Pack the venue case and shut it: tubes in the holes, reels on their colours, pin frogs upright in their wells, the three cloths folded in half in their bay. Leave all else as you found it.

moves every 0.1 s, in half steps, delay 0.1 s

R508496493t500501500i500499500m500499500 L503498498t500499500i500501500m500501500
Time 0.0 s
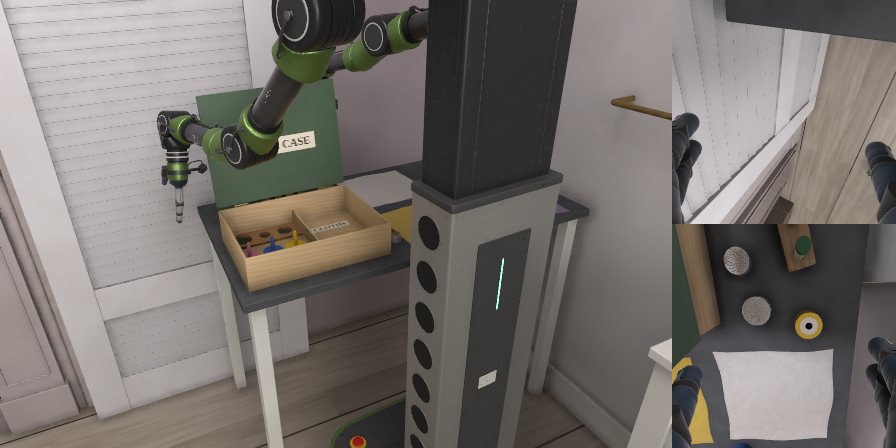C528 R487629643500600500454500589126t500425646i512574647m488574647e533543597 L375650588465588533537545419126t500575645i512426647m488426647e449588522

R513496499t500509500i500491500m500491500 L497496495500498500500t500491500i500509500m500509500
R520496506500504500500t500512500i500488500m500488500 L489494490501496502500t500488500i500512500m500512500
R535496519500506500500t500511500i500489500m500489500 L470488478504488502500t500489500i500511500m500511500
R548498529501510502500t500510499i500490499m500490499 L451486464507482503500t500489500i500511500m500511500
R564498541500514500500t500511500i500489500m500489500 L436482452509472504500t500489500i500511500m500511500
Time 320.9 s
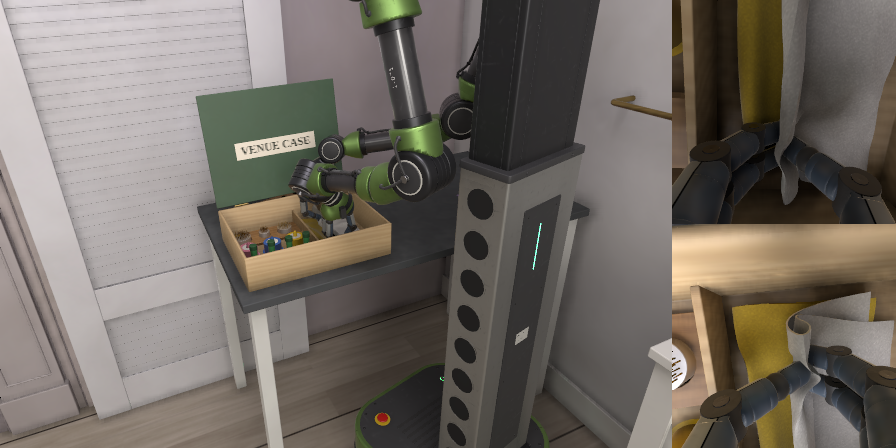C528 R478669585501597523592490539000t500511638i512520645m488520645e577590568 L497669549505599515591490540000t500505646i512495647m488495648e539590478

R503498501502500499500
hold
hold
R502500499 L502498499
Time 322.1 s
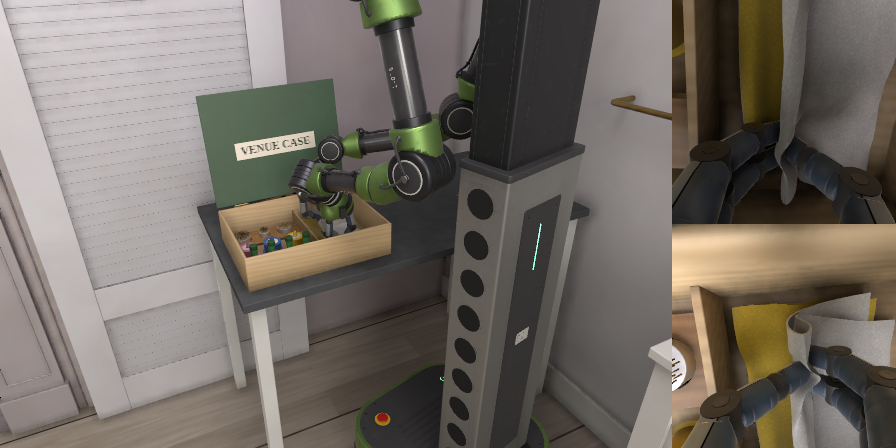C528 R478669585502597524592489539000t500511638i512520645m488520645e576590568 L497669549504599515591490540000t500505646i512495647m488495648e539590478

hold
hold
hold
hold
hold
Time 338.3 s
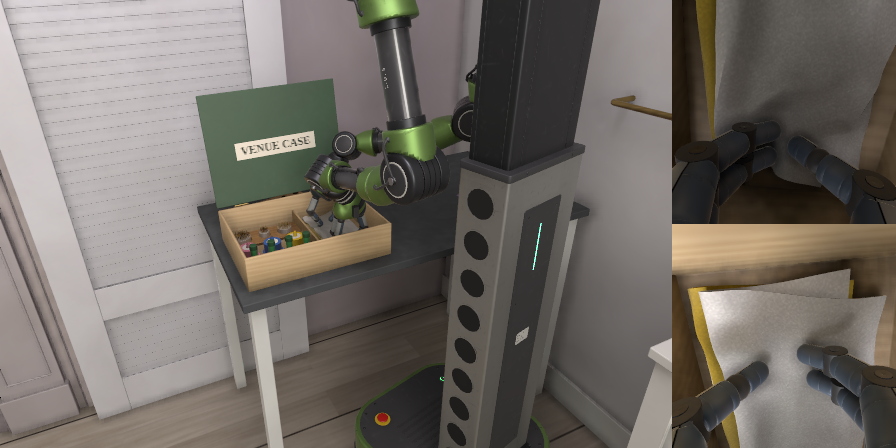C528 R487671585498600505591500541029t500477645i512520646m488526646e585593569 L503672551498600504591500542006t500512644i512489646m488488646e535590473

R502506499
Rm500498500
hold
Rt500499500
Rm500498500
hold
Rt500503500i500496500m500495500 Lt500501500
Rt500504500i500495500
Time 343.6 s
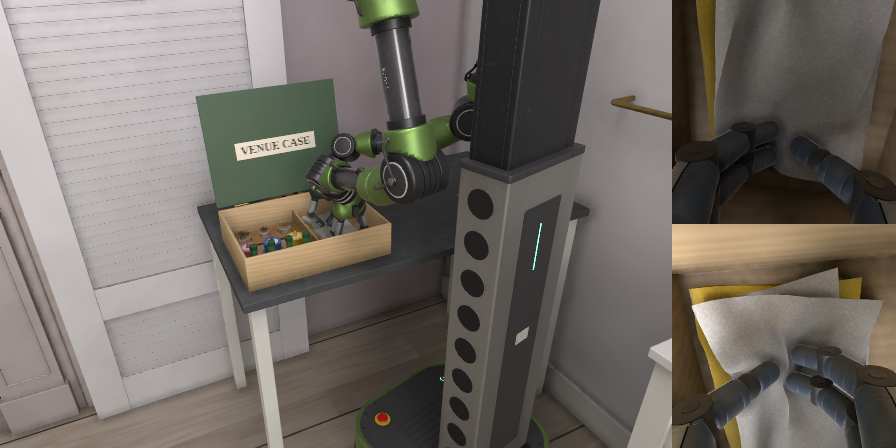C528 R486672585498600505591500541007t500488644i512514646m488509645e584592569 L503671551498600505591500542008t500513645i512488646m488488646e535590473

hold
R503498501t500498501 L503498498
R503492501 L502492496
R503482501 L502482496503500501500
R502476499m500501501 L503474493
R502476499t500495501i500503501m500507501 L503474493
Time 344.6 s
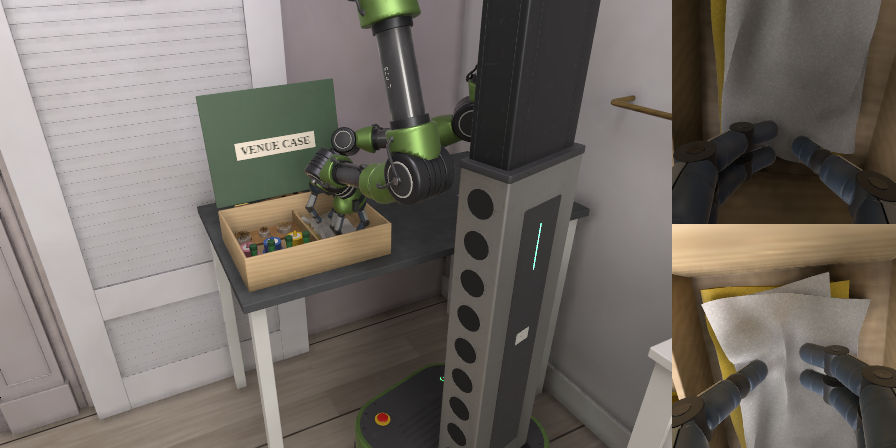C528 R486667585498600505591500541029t500476646i512523647m488522647e585593569 L504667550497600506591500542012t500515645i512486646m488486646e537589471

Ri500501500
hold
Rt500504500i500496500m500495500 L502498499501500502500
R503496501502500499500i500495500m500494500
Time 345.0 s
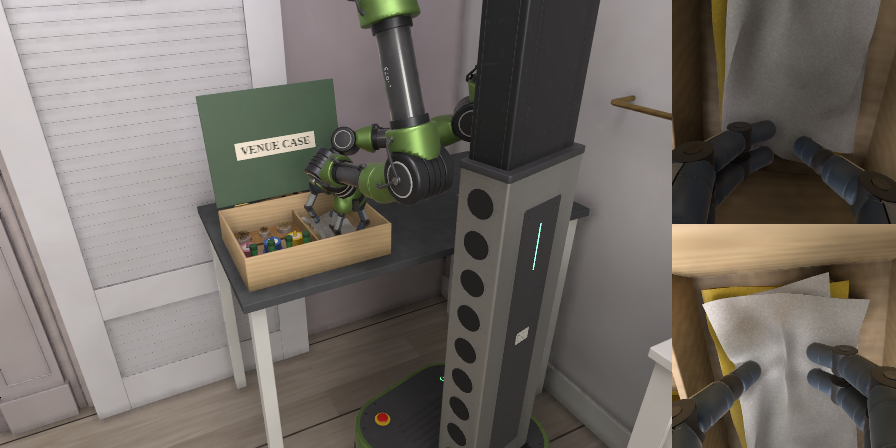C528 R486667585498600505591500541035t500473645i512526647m488526647e585593569 L504666550497600506591500542014t500516645i512485646m488485646e537589471

R505494504506502499500t500504500i500495500 L502496499
R507492508512502497500t500504500i500495500m500494500 L501494497502500503500
R512490512517502497500t500504500i500495500m500494500 L502490496505500504500
R515488517522502494500t500504500i500495500m500494500 L502486496506500506500
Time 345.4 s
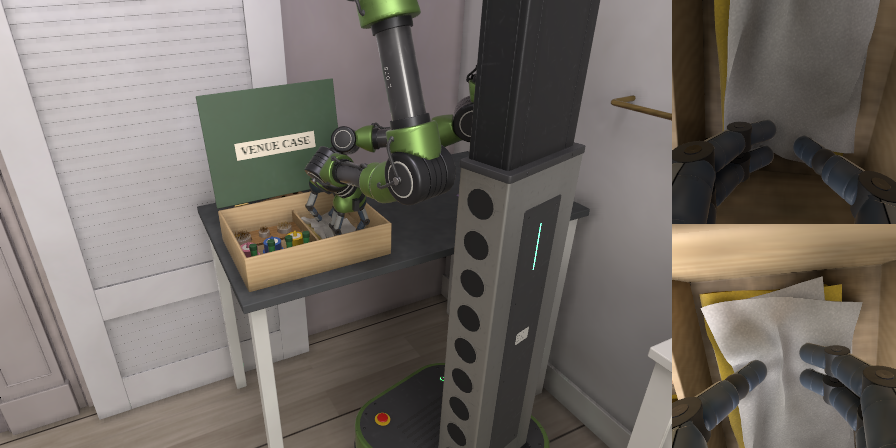C528 R487667586499600510591497540024t500478645i512520647m488519647e586593569 L503666550496600507591501542014t500516645i512485646m488485646e537589470

R517488520526502493500t500504500i500495500m500494500 L502484496506500506500
R520492521529502494500t500504500i500495500m500494500 L501484497505500509500
R521494523529504494500t500504500i500495500m500494499 L500484496505500509500
R521498523529504494500t500504500i500495500m500494499 L501484495505500509500
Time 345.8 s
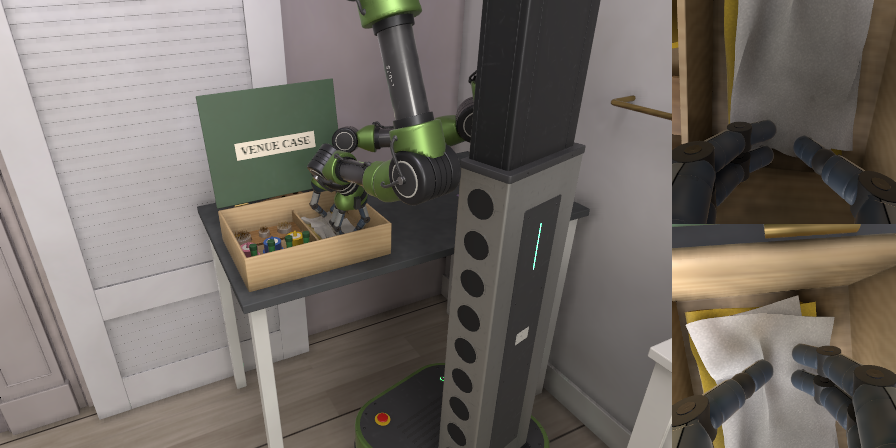C528 R490665590503597524592488538012t500483645i512514647m488512647e587593567 L503663549492599510591503542014t500516645i512485646m488485646e538588467

R522502522529506494500t500504500i500495500m500494500 L501484497507498508500
R522508522527504495500t500504500i500495500 L502486496507498508500
R523510519525506494500t500504500i500495500m500497500 L502486496506500506500
R519512516521504497500t500504500i500495500 L501488497504500507500
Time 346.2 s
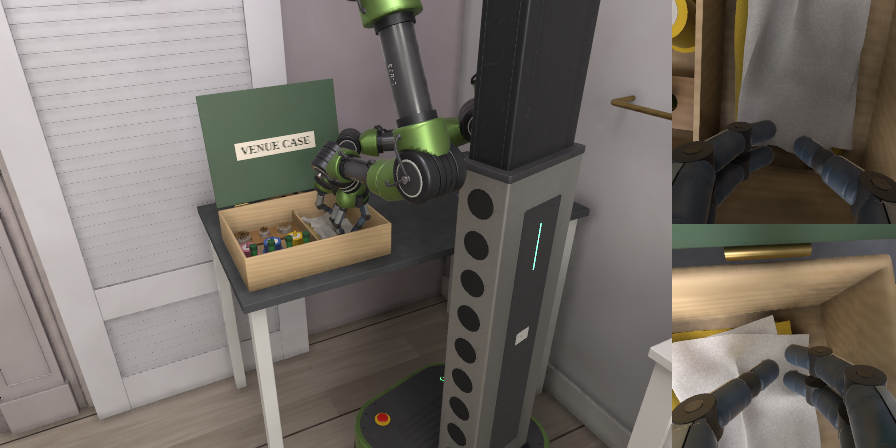C528 R493666594507591540592479533002t500488645i512509647m488506647e589594566 L503661549488598514590505543014t500516645i512485646m488485646e540586464

R514510512517504497500t500504500 L501490497503500505500
R510508508511502498500t500504500m500499500 L501492497
R508506505507502500500t500502499i500497499m500497499
Rt500511494i500490495m500490495
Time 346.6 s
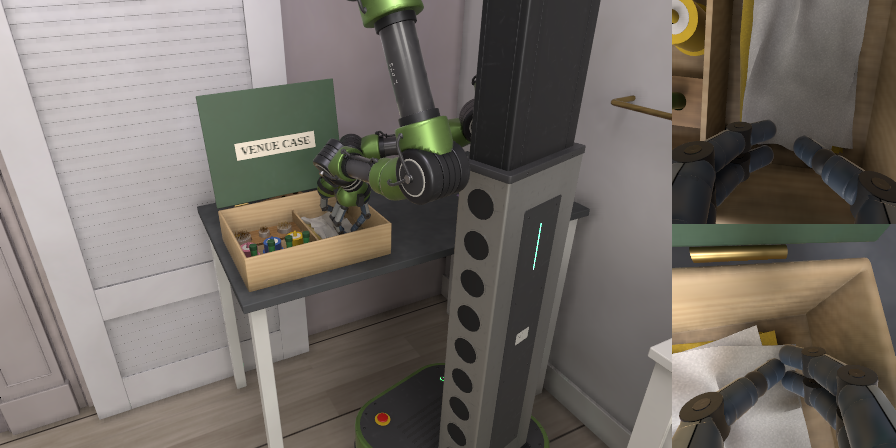C528 R495667596510587548592474529000t500493645i512505647m488504647e590594566 L503659548485598515590507543014t500516645i512485646m488485646e541585462

Rt500520488i500482491m500483491
R503500501502500499500t500523486i500481489m500481489
Rt500515492i500487494m500487494
Rt500507496i500493497m500493497
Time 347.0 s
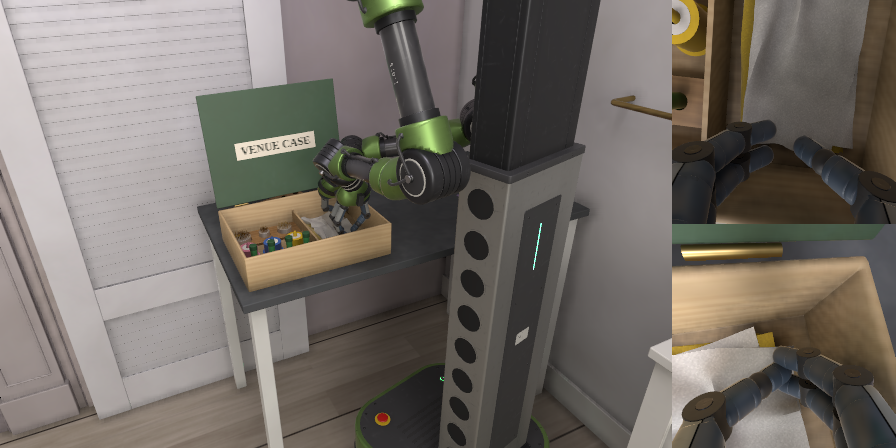C528 R496668597510586549592473528000t500497642i512500645m488500645e590594566 L503659548485598515590507543014t500516645i512485646m488485646e541585462

Rt500501499i500499499m500499499
R503500501t500496501i500502500m500502500
R505502501
R508506502498500501500m500501501
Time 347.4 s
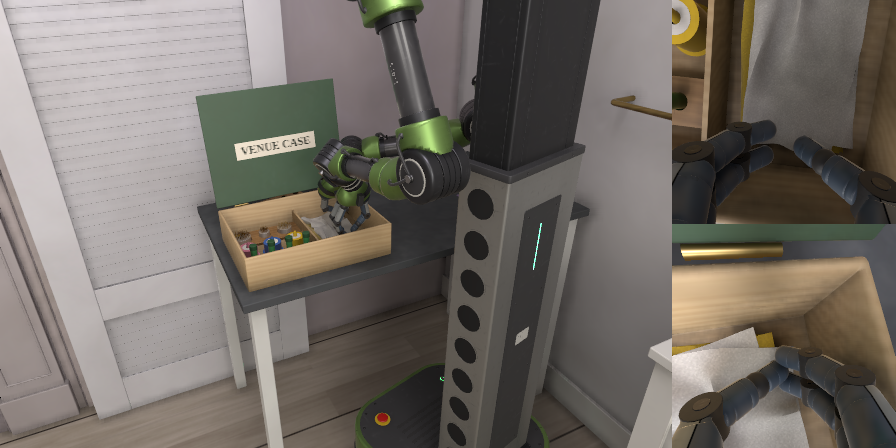C528 R496668597510586549592473528000t500494643i512502645m488502645e590594566 L503659548485598515590507543014t500516645i512485646m488485646e541585462

R511508503
R511512503
R511514503
R507514500t500500501
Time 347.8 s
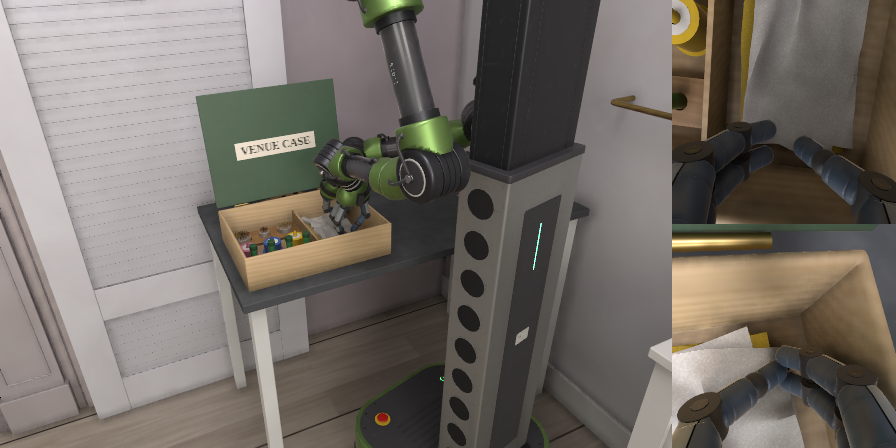C528 R497669597510587549592474528000t500494643i512502645m488503646e591594566 L503659548485598515590507543014t500516645i512485646m488485646e541585462

R504512500
R502510499i500500501m500499500
Rt500510495i500491496m500490495
R500504500t500520488i500483491m500482490
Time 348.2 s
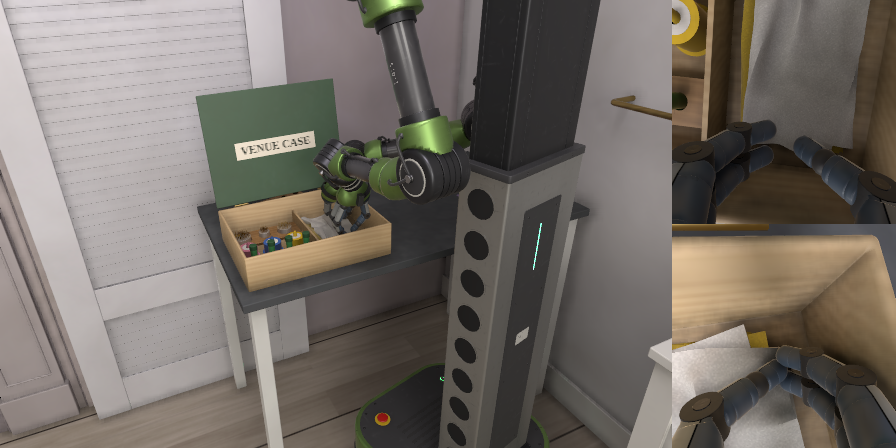C528 R498671597510587549592473528000t500494644i512503646m488503646e591594566 L503659548485598515590507543014t500516645i512485646m488485646e541585462

R498504501t500525483i500478487m500477486
R493502500t500523485
R488502500t500519488i500481489m500478488
R487500501
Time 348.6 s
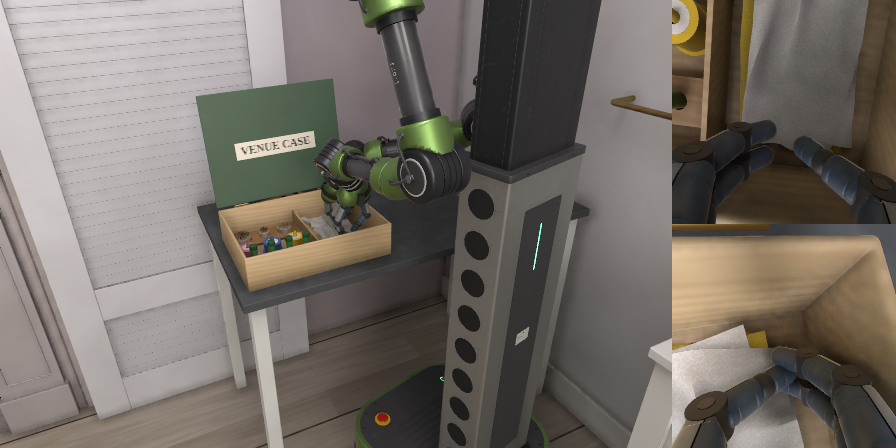C528 R498672598510587549592473528000t500501640i512499644m488501645e590594566 L503659548485598515590507543014t500516645i512485646m488485646e541585462

R487500501
R487500501
R487500501t500519487
R487500501
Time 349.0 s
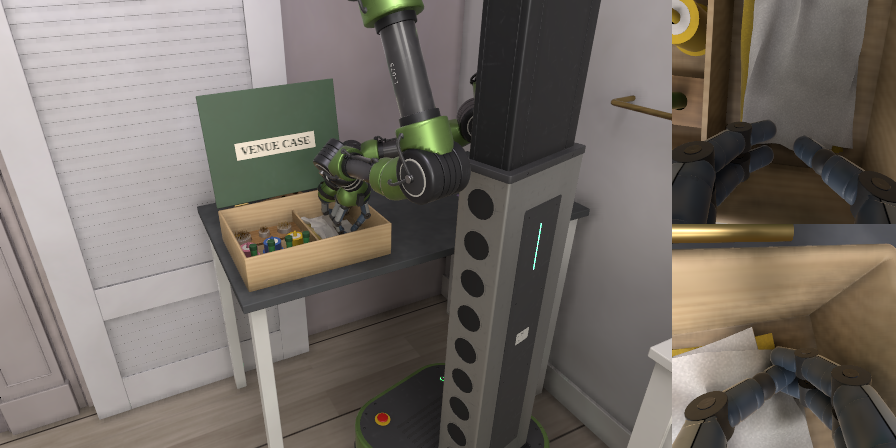C528 R495671598510587549592473528000t500500641i512498644m488500645e588593566 L503659548485598515590507543014t500516645i512485646m488485646e541585462

R487500501
R489500502
R489500502
hold
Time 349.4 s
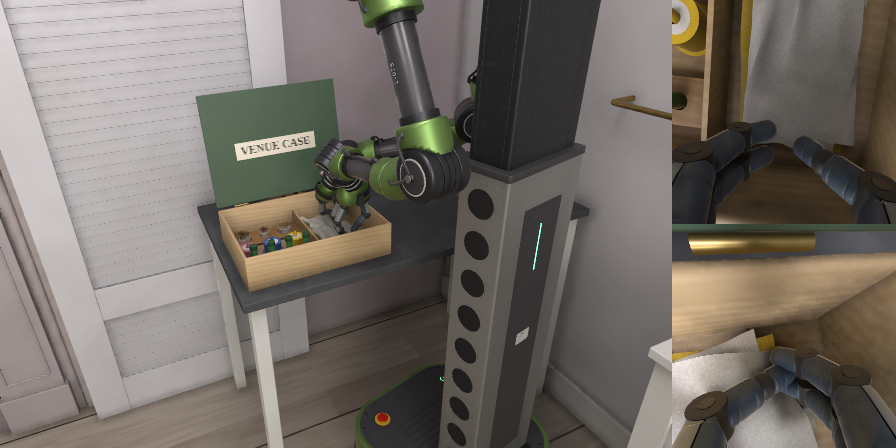C528 R493671598510587549592473528000t500500641i512498644m488500645e586593566 L503659548485598515590507543014t500516645i512485646m488485646e541585462

R494502501
hold
hold
hold
R499496498t500515490i500486491m500484490 L500500500t500509500i500490500m500491500
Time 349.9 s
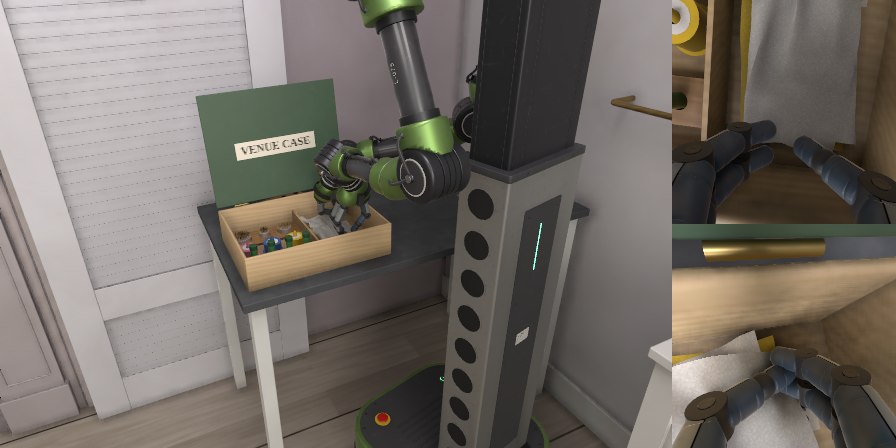C528 R493671598510587549592473528000t500500641i512498644m488500645e585593566 L503659548485598515590507543014t500516645i512485646m488485646e541585462

R496490498500500500500t500499498i500502498m500501497 L498502501501500497500t500511500i500489500m500489500
R494478494t500480504i500521502m500517501 L495506503499500494500
R493470488496500500500t500475505i500526503m500523502 L493510504498502492500i500495500
R490470480489498502500t500475506m500523503 L493512504495502491500
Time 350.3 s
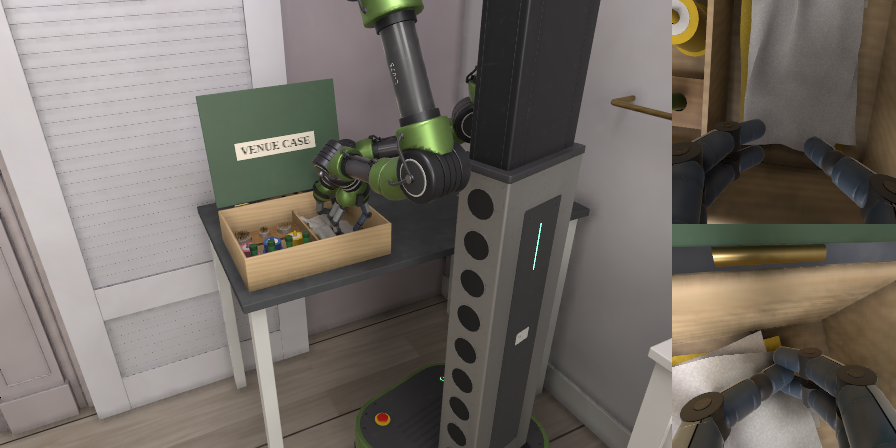C528 R492670598510587549592473528000t500497640i512503643m488503644e585593566 L502659549487598515590506543032t500526645i512476646m488476646e542585463

R487478475483496503500t500487502i500513501 L493514504495502491500
R486486473479494503500 L491516505492502491500
R485490474475494506500 L491516505492502491500
R487492478475494506500 L491516505493500492500
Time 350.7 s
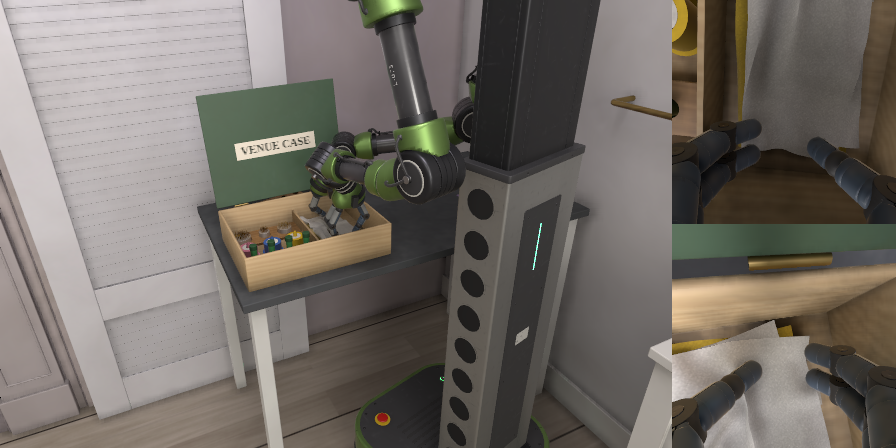C528 R490666594508591542592477532034t500474646i512525647m488525647e585593566 L501662549492599512591502541036t500527645i512474647m488474646e540587468

R489494478475496506500 L494516506491500493500
R489496478475496506500 L496518505491500493500
R489496478474496507500 L497518507490500495500
R488500479474496507500 L497518507491500496500
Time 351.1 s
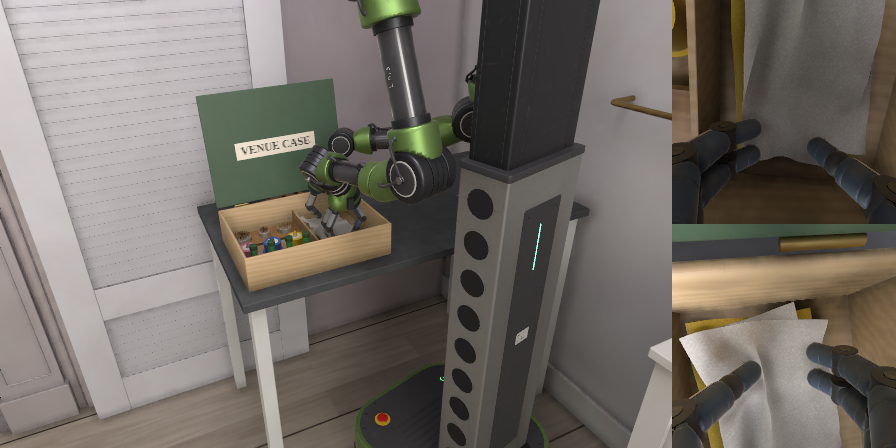C528 R487665590504596528592485537036t500473646i512526647m488526647e585593567 L500665550497600507591500541036t500527645i512474647m488474646e537590473

R486504480475498508500 L499518505492500498500
R487510482476498507500 L499516503
R490514483478498506500 L502516499
R494518487484498505500 L502514499
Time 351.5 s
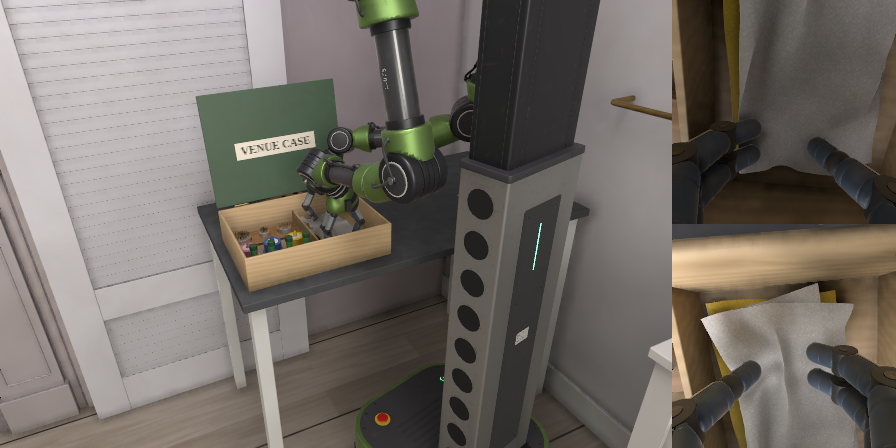C528 R484666586499599514591495540036t500473646i512526647m488526647e584592569 L499668551499600502591500541036t500527645i512474647m488474646e534591476

R498522492 L502514499500500500500
R501522497497500502500 L502512499
R502520499 L500508500
R502514499 L502504499
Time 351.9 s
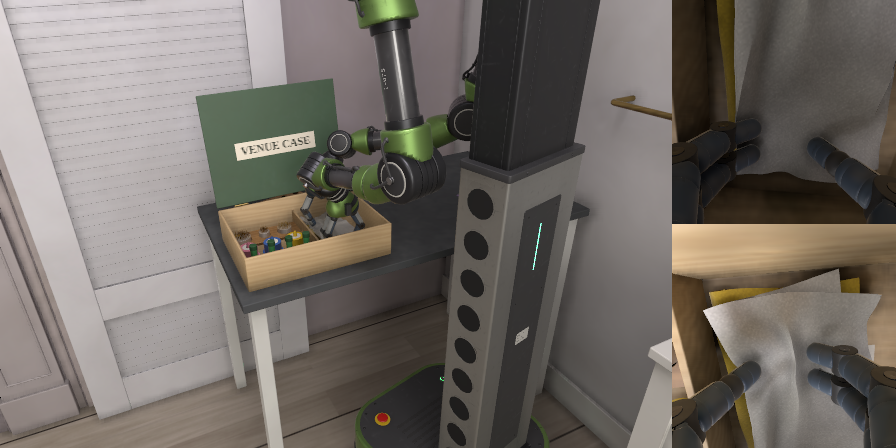C528 R483670584497600507591500541036t500473646i512526647m488526647e582592569 L499671551499600502591500541036t500527645i512474647m488474646e534591477

L502502499
hold
R503502501
hold
hold
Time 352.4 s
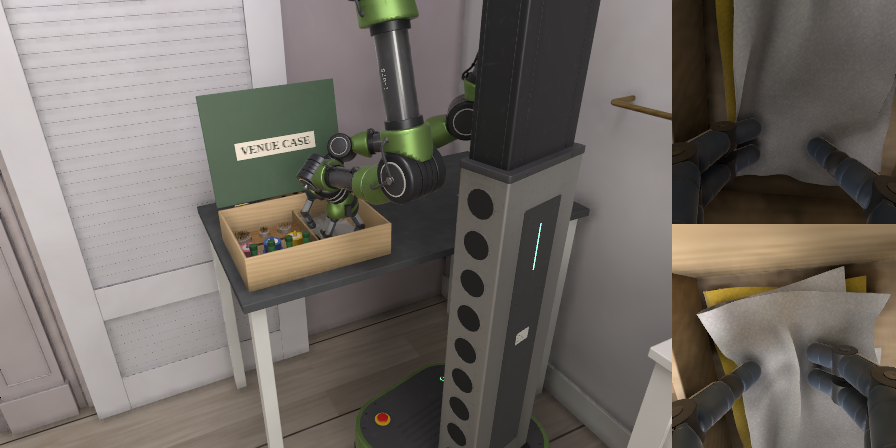C528 R483672584497600506591500541036t500473645i512526647m488526646e581592570 L499672551499600502591500541036t500527645i512474647m488474646e534591477

Rt500504500i500496500m500496500 Lt500497500i500504500m500504500
Rt500511500i500488500m500489500 Lt500489500i500512500m500511500
Rt500512497i500491498m500491498 Li500511500m500511500
R502502499t500523490i500483494m500481494 Lt500495499i500505499m500505499
Rt500530484i500477490m500474490 Lt500483493i500514495m500514495
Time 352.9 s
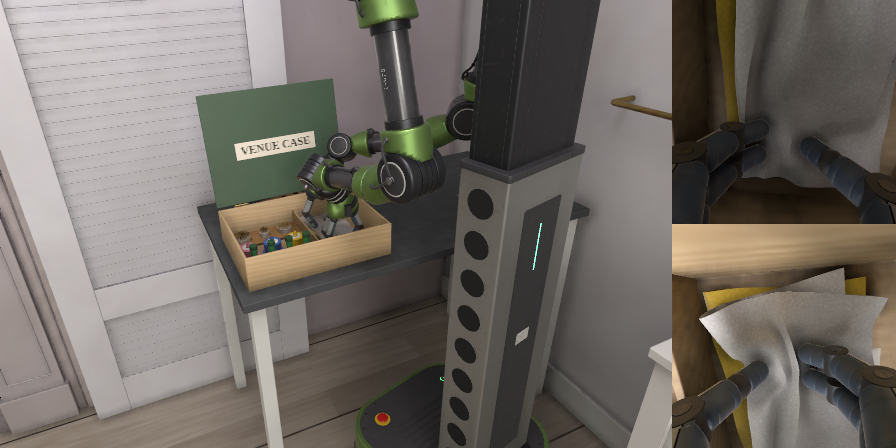C528 R483672584497600506591500541021t500481645i512518646m488520646e581592570 L499671551499600502591500541020t500519645i512482647m488481647e534591477

Rt500523488m500479492 Lt500474487i500521491m500522491
Rt500514494i500486495m500486495
Rt500511495i500489496m500488496 Lt500489495i500510496m500511496
Rt500509497i500491497m500491497 Lt500494498i500506498m500506498
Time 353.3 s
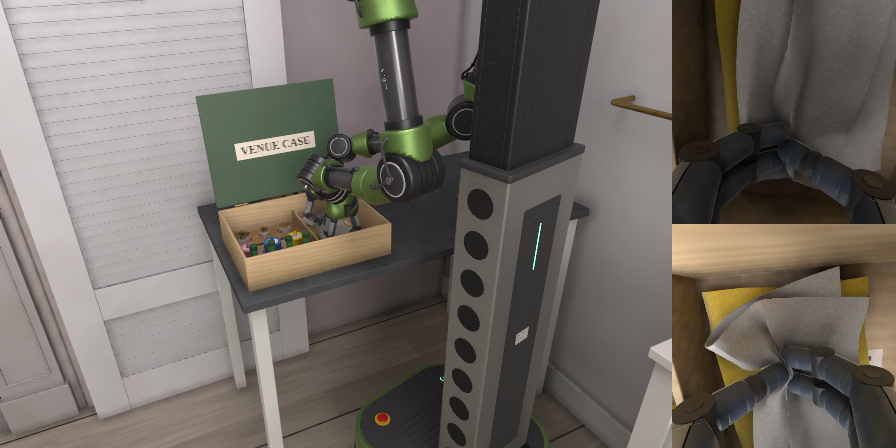C528 R483672584497600506591500541000t500495639i512508643m488509643e581592570 L499672551499600502591500541000t500504639i512494642m488494642e534591477

Rt500506498i500493498m500493498 Lt500498501i500503500m500503500
Rt500503500i500496499m500495499 Lt500501502i500501501m500501501
Rt500501501i500497500m500497500 Lt500503502i500499501m500500501
Rt500499501i500499500m500499500 L502500499t500503502i500499501m500499501
Rt500498502i500500501m500500501 Lt500503502i500499501
Rt500497502i500501501m500501501 Lt500503502i500498501m500498501
Rt500497502 Lt500503502
